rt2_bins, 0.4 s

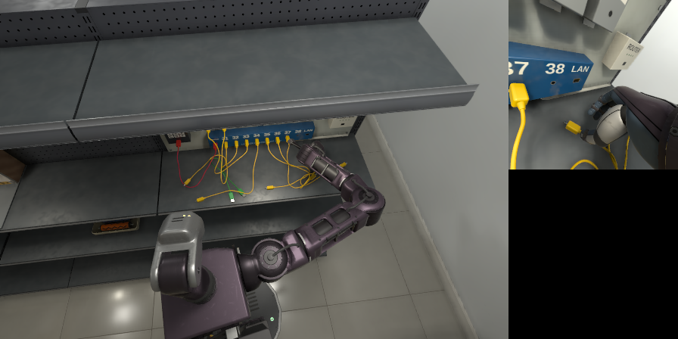R 481 -484 1110, 28 4 -96, 39 -92 8, 25, tips 12 20 104, 17 58 106, 3 58 105, -10 59 102, -23 60 92. Base. Camera -32 -100 2001, 48 -13 -87, -28 -96 -1

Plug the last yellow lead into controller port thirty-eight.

0 130 128 124 128 130 128 176 128 128 128 128 128 128 128 128 128 128 128 128 128 128 128 128 128 128
